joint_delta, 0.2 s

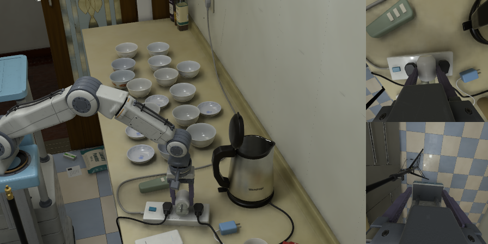R joints -36 23 108 0 49 36, 607 51 178, 0 0 -100, 0 -100 0, 80. L joints 68 55 72 -5 54 96, 467 696 69, -6 2 -100, 32 95 0, 44. Torso joints 759. Camera 1640 454 1199, -80 17 -57, 24 97 -4

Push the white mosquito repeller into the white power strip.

R500501499500500500500 L500511502499487501490
